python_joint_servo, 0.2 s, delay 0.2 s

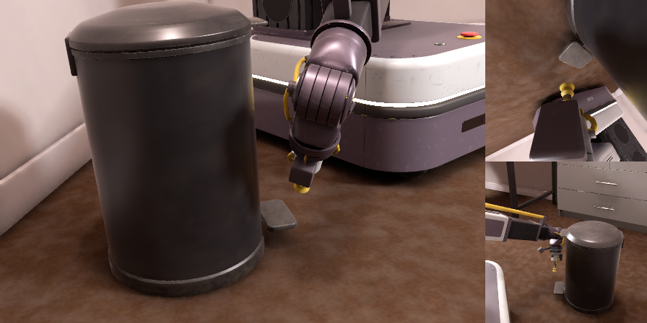R joints 58 65 156 47 -17 -90 3, 284 -490 107, -46 19 -87, -77 -57 29, 40. Torso joints 65. Camera 831 -962 442, -77 52 -37, 58 81 -7
arm.servo_j([1.020, 1.130, 0.156, 0.047, -0.299, -1.568, 0.047])
arm.gripper.move(0.040)
torso.move(0.065)

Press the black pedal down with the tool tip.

arm.servo_j([1.020, 1.140, 0.154, 0.046, -0.299, -1.578, 0.044])
torso.move(0.026)
